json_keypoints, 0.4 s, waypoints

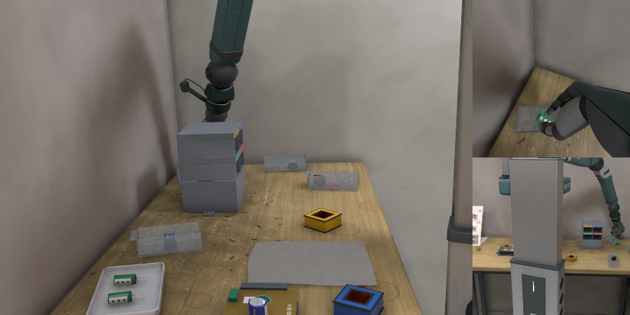R 589 -316 68, 27 43 -86, 11 -90 -42, 9, tips 15 30 124, 16 63 125, 7 44 64. Base. Camera -73 813 386, 43 -87 -24, -90 -43 -6
{"arm": {"points": [556.1, -368.4, 171.3, 587.4, -303.4, 74.3, 590.7, -329.3, 62.3], "thumb": [15.2, 29.7, 123.8], "index": [15.6, 62.8, 125.0], "middle": [6.7, 44.1, 63.7]}, "base": [0.0, 0.0, 0.000]}

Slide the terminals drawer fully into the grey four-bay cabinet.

{"arm": {"points": [558.9, -367.3, 180.8, 576.2, -311.5, 75.0, 586.0, -337.2, 67.0], "thumb": [15.4, 30.2, 123.8], "index": [15.6, 65.0, 125.0], "middle": [6.7, 44.1, 67.7]}}
